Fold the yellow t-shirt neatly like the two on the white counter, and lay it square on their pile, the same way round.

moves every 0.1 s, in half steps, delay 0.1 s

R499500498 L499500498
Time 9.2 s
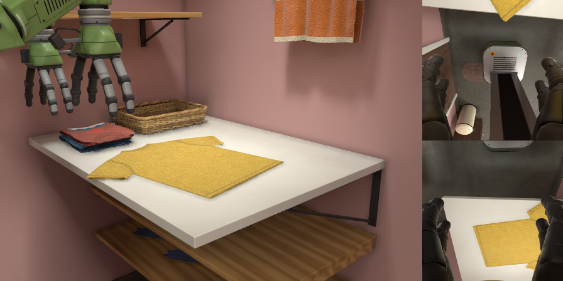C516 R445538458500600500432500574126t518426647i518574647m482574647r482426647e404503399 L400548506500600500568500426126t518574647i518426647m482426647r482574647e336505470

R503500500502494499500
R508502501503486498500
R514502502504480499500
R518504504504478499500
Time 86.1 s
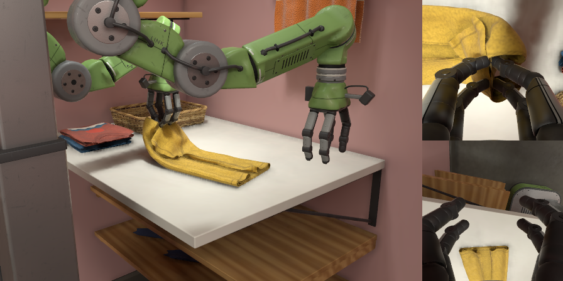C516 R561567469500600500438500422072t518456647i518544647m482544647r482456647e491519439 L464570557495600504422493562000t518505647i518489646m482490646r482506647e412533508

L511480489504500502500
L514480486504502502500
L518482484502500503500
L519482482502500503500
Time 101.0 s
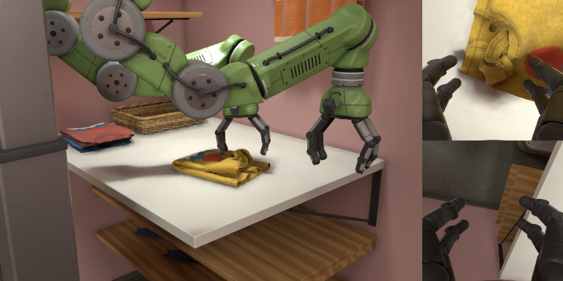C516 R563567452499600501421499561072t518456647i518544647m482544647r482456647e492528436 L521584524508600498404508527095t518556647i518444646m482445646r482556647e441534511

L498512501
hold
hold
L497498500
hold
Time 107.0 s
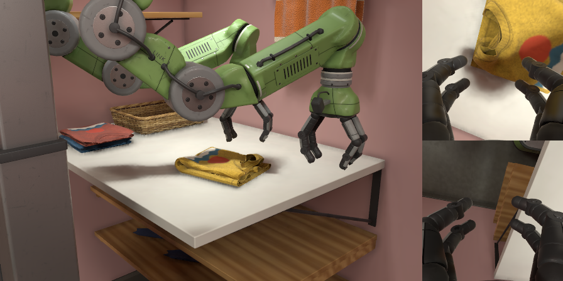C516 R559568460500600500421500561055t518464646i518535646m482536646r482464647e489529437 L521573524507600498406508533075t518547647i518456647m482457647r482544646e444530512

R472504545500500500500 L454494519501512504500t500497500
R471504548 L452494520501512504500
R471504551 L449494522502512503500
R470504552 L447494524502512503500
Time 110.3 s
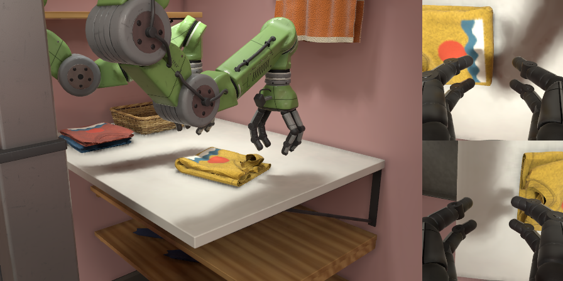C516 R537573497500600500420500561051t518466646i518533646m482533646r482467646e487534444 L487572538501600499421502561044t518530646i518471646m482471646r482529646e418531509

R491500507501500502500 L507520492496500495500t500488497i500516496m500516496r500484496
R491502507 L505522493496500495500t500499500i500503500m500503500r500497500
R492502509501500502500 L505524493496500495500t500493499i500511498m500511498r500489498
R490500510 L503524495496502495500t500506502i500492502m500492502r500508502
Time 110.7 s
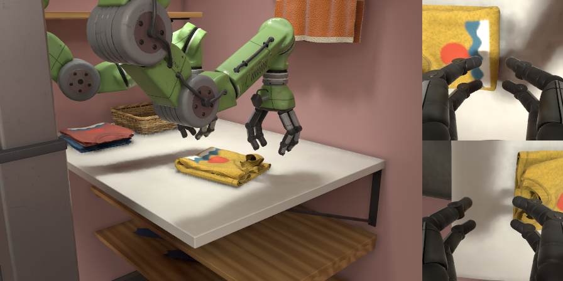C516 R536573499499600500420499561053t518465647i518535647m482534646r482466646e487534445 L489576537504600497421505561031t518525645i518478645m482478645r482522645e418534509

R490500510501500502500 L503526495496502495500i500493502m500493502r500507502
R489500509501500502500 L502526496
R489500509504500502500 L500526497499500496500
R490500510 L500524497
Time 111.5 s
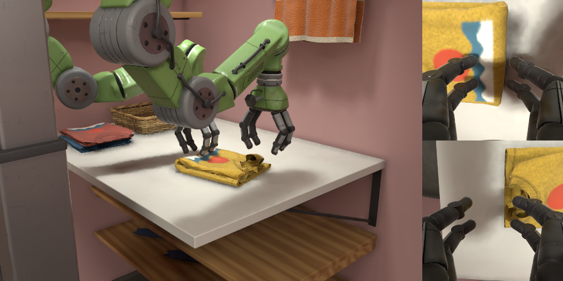C516 R532574503497600502421496561053t518465647i518535647m482534646r482466646e487535446 L490587536507600494422509561042t518529646i518471647m482471647r482529647e416538509

R494500505 L499514498
L499510498
R496498501 L499506498
R497498500 L499504498
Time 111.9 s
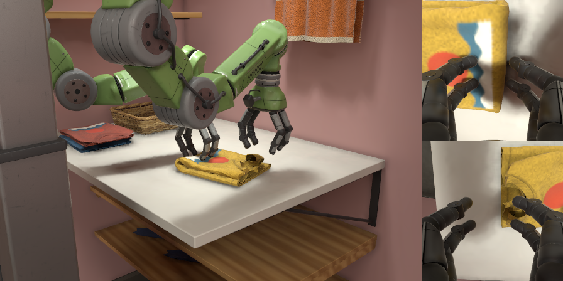C516 R531574504497600503421496561053t518465647i518535647m482534646r482466646e487535446 L490590536507600494422509562042t518529646i518471647m482471647r482529647e416539508

hold
hold
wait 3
L497504500
L497508500
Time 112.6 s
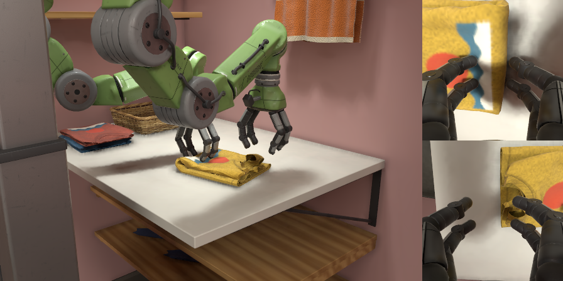C516 R531574504497600503421496561053t518465647i518535647m482534646r482466646e487535446 L490590536507600494422509562042t518529646i518471647m482471647r482529647e416539508

L499508498
L499506498
L499504498
L500506500
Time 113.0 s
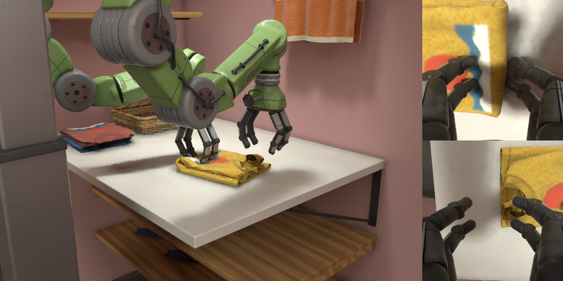C516 R531574504497600503421496561053t518465647i518535647m482534646r482466646e487535446 L490592536507600494422509562042t518529646i518471647m482471647r482529647e416539508

hold
Li500499500m500499500
hold
L497502500
hold
L499504498i500499500
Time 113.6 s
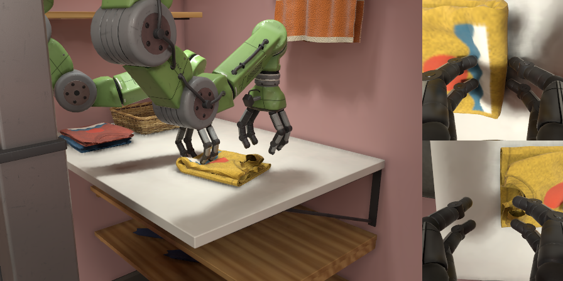C516 R531574504497600503421496561053t518465647i518535647m482534646r482466646e487535446 L490592536507600494422510561042t518529646i518471646m482471646r482529647e416539508

hold
hold
hold
Lm500498501
L497504500i500498501
hold
L499504498
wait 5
Lt500496500i500505500m500504500r500495500
L502504496m500505500
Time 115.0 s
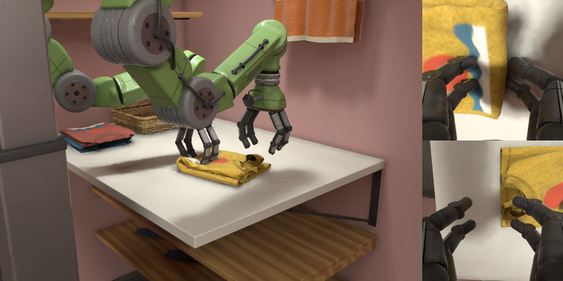C516 R531574504497600503421496561053t518465647i518535647m482534646r482466646e487535446 L490593536508600494422510562042t518529646i518471647m482471646r482529647e416539508

L503504495t500496500i500505500r500495500
L502504493t500496500i500505500m500504500r500495500
L502504493t500496500i500505500m500504500r500495500
L503504495t500496500m500504500r500495499
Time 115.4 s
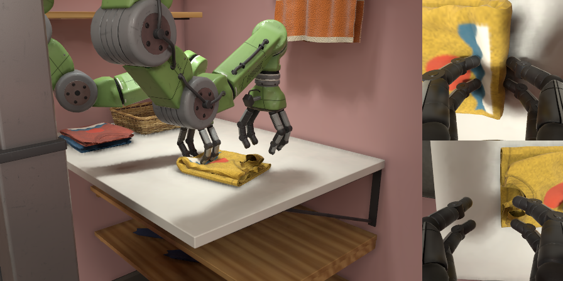C516 R531574504497600503421496561053t518465647i518535647m482534646r482466646e487535446 L492592535508600494422510562030t518523646i518477646m482477646r482522647e416539508

L502504493t500496501i500504501m500504501r500494500
L502504493t500496500i500504500m500503501
L502504493t500495500i500504500m500503501r500496500
L502504493t500494500i500505500m500504500r500495500
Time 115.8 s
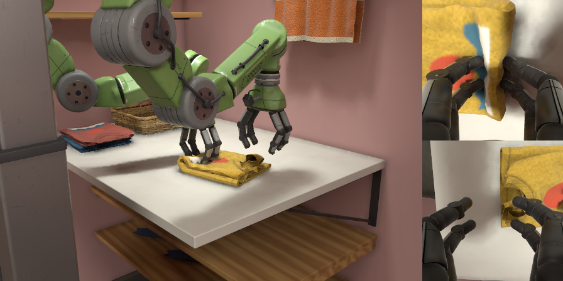C516 R531574504497600503421496561053t518465647i518535647m482534646r482466646e487535446 L492592534508600494422510561021t518519647i518482646m482482646r482517647e417539509

L503504495m500504501r500495500
L503504495t500494500i500504501m500504501r500495500
L502504493t500494499i500504500m500504500r500494499
Lt500493499i500504500m500505500r500493499
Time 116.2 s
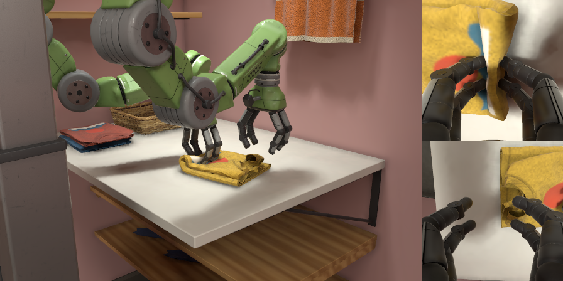C516 R531574504497600503421496561053t518465647i518535647m482534646r482466646e487535446 L494592534508600494422509561012t518514647i518486647m482486647r482515648e418539509

Lt500494499i500505500m500505500r500492499
Lt500494499r500495499
Lt500498500i500505500m500501500r500497499
L499504498t500497499i500502499m500503499r500494498
Lt500488494i500515493m500516493r500480491
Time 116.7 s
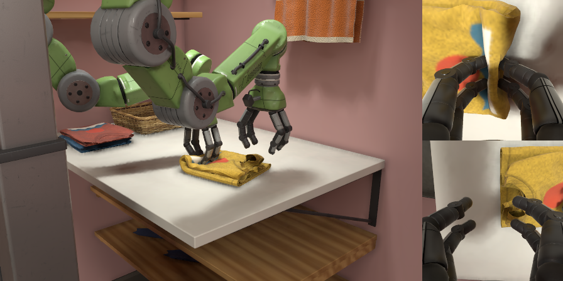C516 R531574504497600503421496561053t518465647i518535647m482534646r482466646e487535446 L494592533508600494422510561007t518511648i518488647m482488647r482514648e418539509

Lt500479489i500527485m500528485r500468483
L496504498t500474485i500535478m500535478r500462476
Li500534479m500534479
Lm500533480
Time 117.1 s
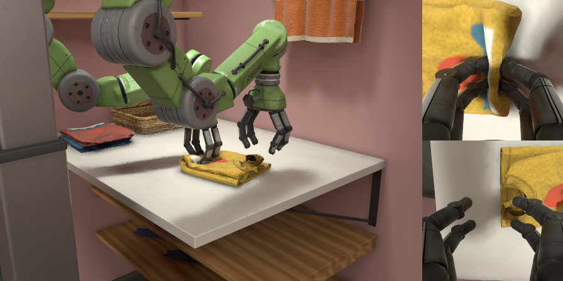C516 R531574504497600503421496561053t518465647i518535647m482534646r482466646e487535446 L494592533507600494422509561002t518508646i518491646m482491645r482510647e418539509

Li500533480
hold
Lr500465478
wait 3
R491500507501500502500
R483502514
R481504518
R479506519
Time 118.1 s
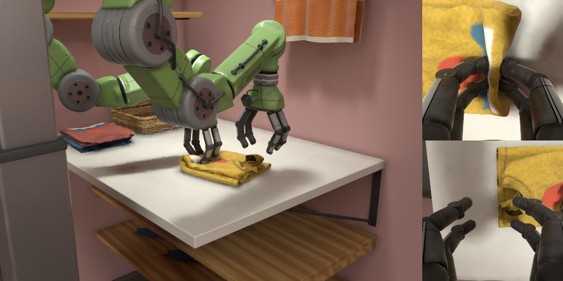C516 R529574506496600503421495561053t518465647i518535647m482534646r482466646e486536447 L494592533507600494422509561002t518508646i518491646m482491645r482510647e418539509

R481508518
R481508515
R484510515
R483512514
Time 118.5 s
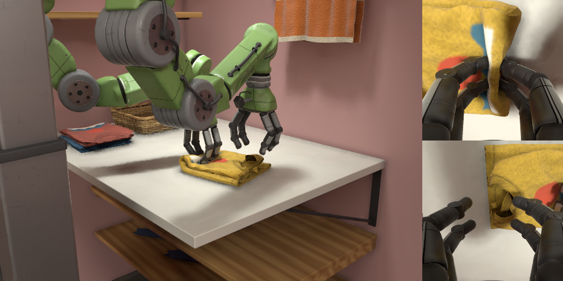C516 R525576510496600503421495561053t518465647i518535647m482534646r482466646e486537448 L494592533507600494422509562002t518508646i518491646m482491645r482510647e418539509

R484514512
R486514511501500502500
R487518510
R491522507
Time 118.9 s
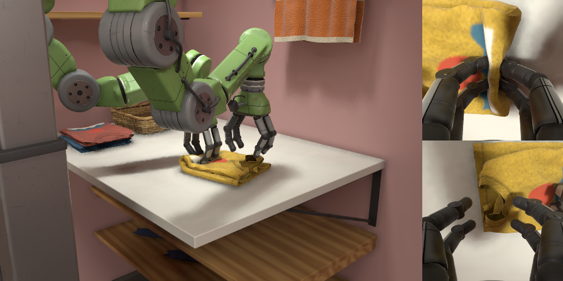C516 R522579512495600503421494561053t518465647i518535647m482534646r482466646e485539448 L494592533507600494422509562002t518508646i518491646m482491645r482510647e418539509

R491526505
R492526503
R494526502
R497524500
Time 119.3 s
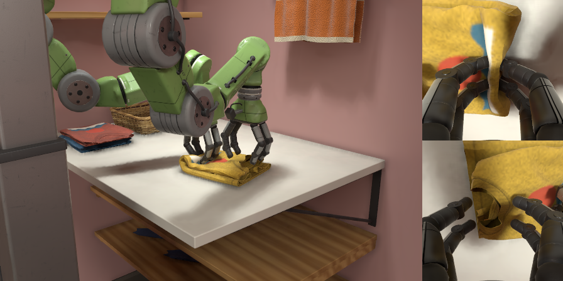C516 R521585514495600503421494561053t518465647i518535647m482534646r482466646e485540448 L494592533507600494422509562002t518508646i518491646m482491645r482510647e418539509

R499522498
R500520497
R502514496
R503508495
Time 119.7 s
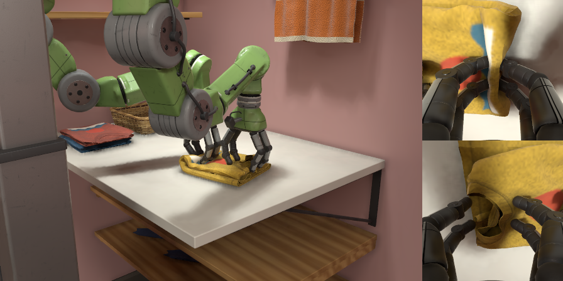C516 R521589514495600503421494561053t518465647i518535647m482534646r482466646e484542447 L494592533507600494422509562002t518508646i518491646m482491645r482510647e418539509

R505504493
R508504491
R511502489
R511502489
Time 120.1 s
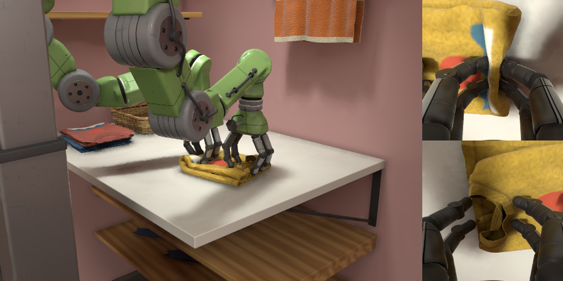C516 R522591512495600504421494561053t518465647i518535647m482535646r482466646e484542446 L494592533507600494422509562002t518508646i518491646m482491645r482510647e418539509

R511502489
R513502487i500499500m500498500
R513500487
R511500489m500495500
